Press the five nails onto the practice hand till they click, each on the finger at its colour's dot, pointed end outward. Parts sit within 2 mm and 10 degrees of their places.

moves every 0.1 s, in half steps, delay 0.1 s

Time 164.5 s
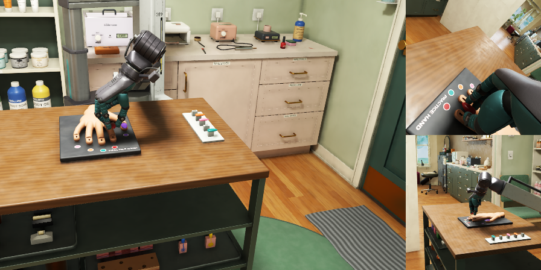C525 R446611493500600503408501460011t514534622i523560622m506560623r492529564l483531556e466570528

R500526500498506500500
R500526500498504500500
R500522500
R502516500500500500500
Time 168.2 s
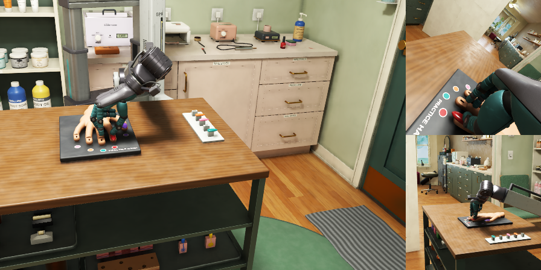C525 R442617493486599494406485469016t516533620i524564623m506564623r491531578l482532570e469580530

Rt498495503
hold
R497516496502498502500t498491503i500503500m500503500
R502506498502488502500t498490503
R506490501502478502500t498489503
R523472506502468500500t498488503
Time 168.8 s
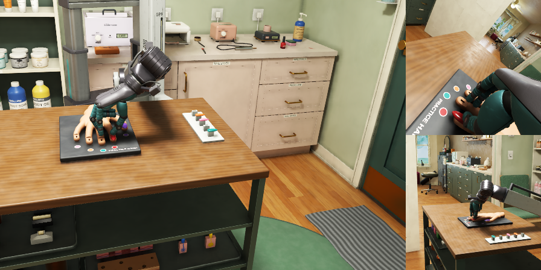C525 R442616493487599495408486464020t515531621i524567623m506567623r491531578l482532570e468579533

R539460513502462498500t500497500
R556460518502462498500t501503499
R567468520502462498500t501505499
R575478520503462495500
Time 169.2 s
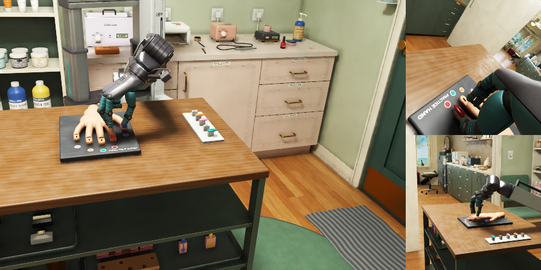C525 R450609495489599493419487443028t514525623i524567623m506567623r491531578l482532570e470573540

R575486522503462495500
R578492524502462498500
R577496522502462498500
R577500522504462497500
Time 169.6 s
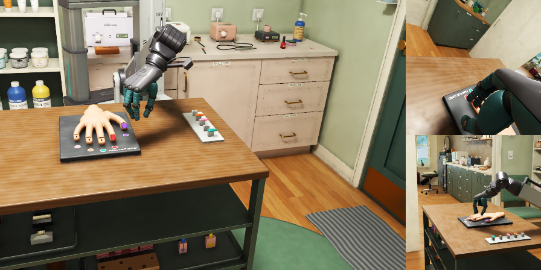C525 R468606501494599492441490420025t515528622i524567623m506567623r491531578l482532570e479570551

R577504522506462497500
R577508522504460497500
R577510522504460497500
R575512522504462497500
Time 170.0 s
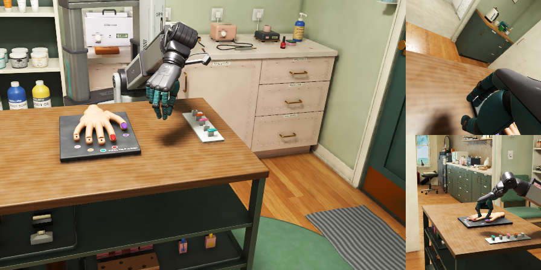C525 R483606505497600494463493407025t515528622i524567623m506567623r491531578l482532570e484570556

R575516522506462497500
R575518520506462497500
R573520519506462497500
R566524518504462499500
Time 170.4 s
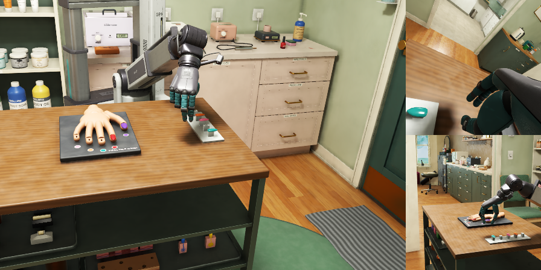C525 R500609510499600496491496400025t515528622i524567623m506567623r491531578l482532570e490571561

R556524516504462499500
R545522512504466499500
R534520508504472499500
R521518504504480499500
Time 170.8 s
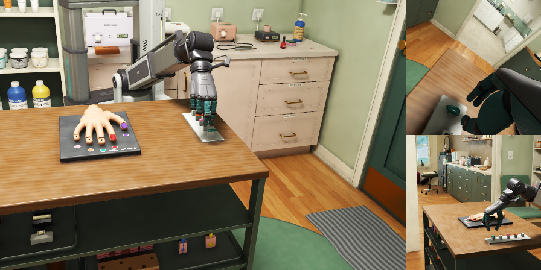C525 R512614514500600499518499402025t515528622i524567623m506567623r491531578l482532570e494575562

R513512502502486500500
R504506499
hold
R500502498
